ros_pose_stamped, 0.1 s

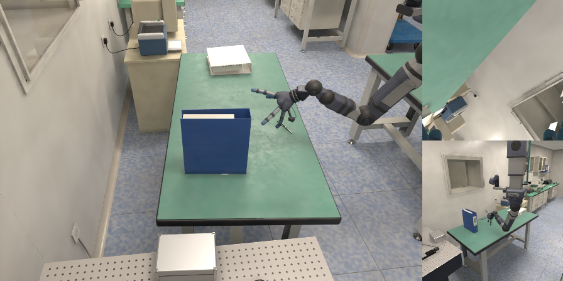R 494 -329 213, 68 -45 -58, 48 -33 82, 150, tips 0 -113 127, 115 0 129, 0 115 129, -114 0 129. Base. Camera 1171 727 1049, -28 -72 -64, -93 37 0
pose: {position: {x: 0.4942, y: -0.3289, z: 0.2132}, orientation: {x: 0.784, y: 0.416, z: 0.219, w: 0.405}}
gripper: {position: 0.1501}
thumb: {thumb_x: 0.0000, thumb_y: -0.1132, thumb_z: 0.1271}
index: {index_x: 0.1145, index_y: -0.0001, index_z: 0.1289}
middle: {middle_x: 0.0001, middle_y: 0.1147, middle_z: 0.1287}
ring: {ring_x: -0.1144, ring_y: 0.0001, ring_z: 0.1286}
base: {forward: 0.0000, left: 0.0000, turn_left: 0.000}

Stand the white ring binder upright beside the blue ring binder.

pose: {position: {x: 0.4941, y: -0.3295, z: 0.2135}, orientation: {x: 0.784, y: 0.416, z: 0.219, w: 0.405}}
index: {index_x: 0.1141, index_y: -0.0001, index_z: 0.1287}
middle: {middle_x: 0.0002, middle_y: 0.1142, middle_z: 0.1286}
ring: {ring_x: -0.1140, ring_y: 0.0001, ring_z: 0.1287}
base: {forward: -0.0065, left: -0.0220, turn_left: 0.005}
